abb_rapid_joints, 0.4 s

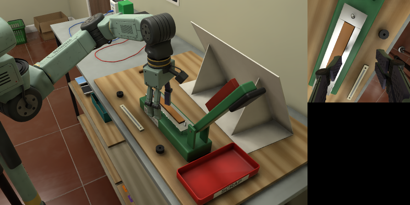R joints -4 104 68 108 69 104 -22, 486 -352 130, 0 -3 -100, -100 -4 0, 62. Torso joints 566. Camera -28 -731 638, 62 49 -61, 60 -80 -3
MoveAbsJ [-3.5,104.3,67.9,107.8,69.5,104.2,-22.3], vmax, fine, tool0;
g_MoveTo 62.3;
Set_torso [565.9];

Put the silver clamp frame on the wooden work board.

MoveAbsJ [-6.9,105.8,72.2,102.7,70.2,103.1,12.8], vmax, fine, tool0;
